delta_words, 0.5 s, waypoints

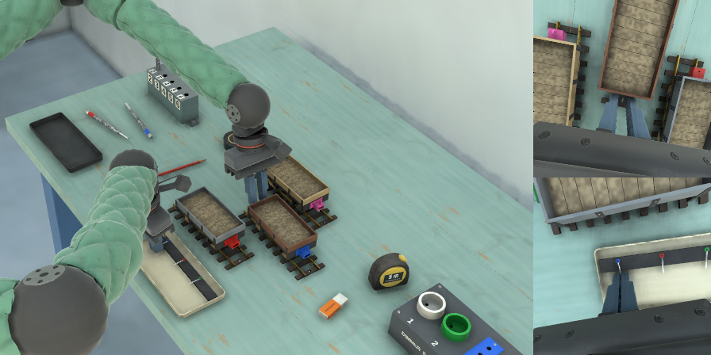R -165 1126 1084, 13 98 12, 66 0 -75, 1. L 34 1092 1193, 13 97 -19, -82 0 -57, 14. Camera 1144, 3 66 75, 100 -5 0

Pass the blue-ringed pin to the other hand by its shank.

R right 11 up 28 near 1 tipaway 5 cw 1 tipright 7 close 1 L left 5 up 34 near 5 tipnear 4 tipleft 5
